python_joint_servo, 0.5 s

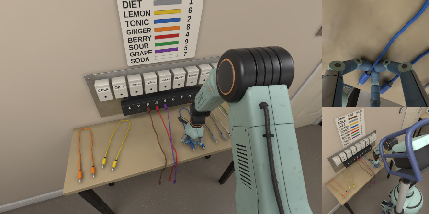R joints 12 34 109 3 29 75, 438 -96 821, -1 0 -100, 1 -100 0, 5, tips 0 -18 133, 7 2 134, -6 3 135. Torso joints 262. Base. Camera 52 187 1515, 69 -20 -69, -28 -96 0
arm.servo_j([0.202, 0.592, 1.903, 0.060, 0.510, 1.306])
arm.gripper.move(0.005)
arm.move_thumb(0.000, -0.018, 0.133)
arm.move_index(0.007, 0.002, 0.134)
arm.move_middle(-0.006, 0.003, 0.135)
torso.move(0.262)
base.move(0.000, 0.000, 0.000)

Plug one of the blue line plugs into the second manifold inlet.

arm.servo_j([0.202, 0.596, 1.903, 0.062, 0.507, 1.305])
arm.gripper.move(0.015)
arm.move_thumb(0.000, 0.004, 0.119)
arm.move_index(-0.018, -0.011, 0.108)
arm.move_middle(0.019, -0.011, 0.108)
